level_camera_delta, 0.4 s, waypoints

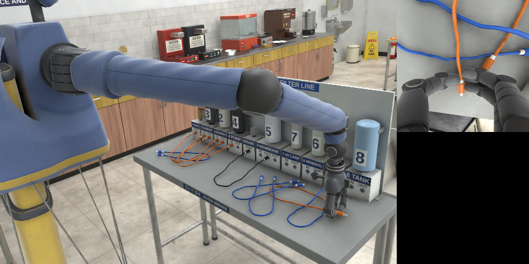R 439 779 1081, 4 100 -1, 64 -2 77, 3, tips 0 -16 157, 15 6 159, -15 13 159. Camera 788, -3 36 93, 100 8 0

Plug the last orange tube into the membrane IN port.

R502448499479500475497t500505498i500495498m500496499
